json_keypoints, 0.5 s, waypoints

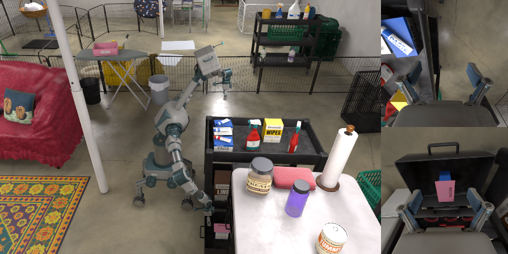R 422 -515 305, 14 0 -99, 0 100 0, 96. L 514 237 936, 0 0 -100, 0 100 0, 96. Base. Camera 377 -1791 2086, -6 81 -59, 100 7 0
{"right": {"points": [404.2, -515.0, 424.1, 421.8, -573.1, 305.5, 421.2, -457.1, 305.3]}, "left": {"points": [514.3, 236.4, 1055.6, 514.2, 294.7, 935.7, 514.2, 178.7, 935.5]}, "base": [0.0, 0.0, 0.000]}

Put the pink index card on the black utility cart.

{"right": {"points": [411.8, -514.0, 399.0, 429.8, -572.5, 280.6, 429.2, -456.5, 280.1]}, "left": {"points": [514.2, 236.6, 1055.6, 514.0, 294.8, 935.7, 514.0, 178.8, 935.5]}, "base": [0.0, 0.1, 0.000]}
